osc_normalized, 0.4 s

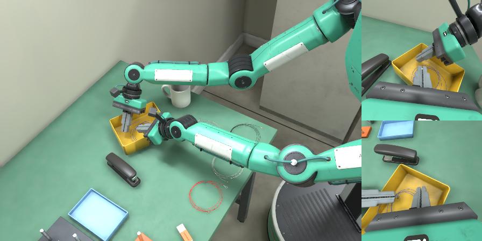R 823 -348 42, 40 47 -79, 76 -65 0, 2. L 768 -306 70, 62 -60 -51, -69 -72 0, 1. Camera 785 484 1053, -13 -62 -78, -96 27 -6

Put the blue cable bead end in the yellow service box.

[0.002, 0.001, 0.002, 0.000, 0.000, 0.000, 0.73, 0.000, 0.001, 0.001, 0.000, 0.000, 0.000, 0.73]
